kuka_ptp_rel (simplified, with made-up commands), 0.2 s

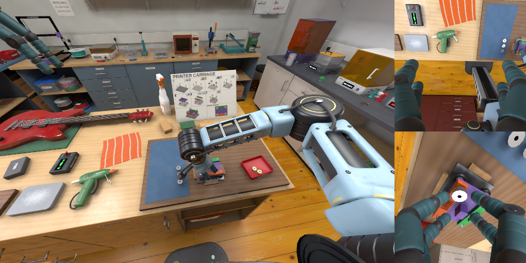R joints 93 26 -105 116 -103 91 -122, 396 -89 957, 16 -25 -96, 84 54 0, 29, tips 19 -22 131, 19 23 131, -19 22 131, -19 -23 131. L joints 153 29 -139 59 -42 111 -75, 476 304 1351, 0 0 -100, 0 -100 0, 112, tips 19 66 131, 19 -66 131, -19 -66 131, -19 66 131. Torso joints 745. Base. Head -10 45. Camera 134 -13 1447, 69 -12 -71, -17 -98 0

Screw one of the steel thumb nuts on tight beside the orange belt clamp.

R: PTP_REL {A1 0.57, A2 1.76, A3 -1.00, A4 2.30, A5 -2.80, A6 -3.38, A7 -10.99}
R: GRIP(28.5)
L: PTP_REL {A1 -0.05, A2 -0.02, A3 0.00, A4 -0.06, A5 0.00, A6 0.00, A7 -0.03}
